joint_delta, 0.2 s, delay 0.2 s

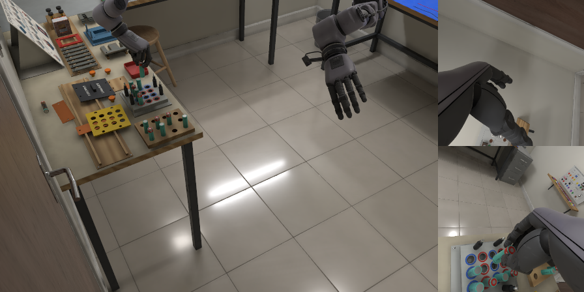R joints -30 54 100 87 -69 -105, 205 -439 959, 2 -3 -100, -14 99 -4, 11, tips 15 33 124, 21 59 126, 5 59 125, -12 42 56, -28 39 51. L joints -10 20 122 159 57 -169, 481 331 1126, 34 53 -78, -92 2 -39, 96, tips 15 12 123, 26 -105 124, 5 -106 125, -16 -106 122, -40 -102 103. Torso joints 706. Base. Camera 1366 306 1778, -68 -25 -69, -33 94 -2

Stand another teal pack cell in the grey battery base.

R601413358464428439489t501511497i500494498m500494498r500500501l500500500 B500500500
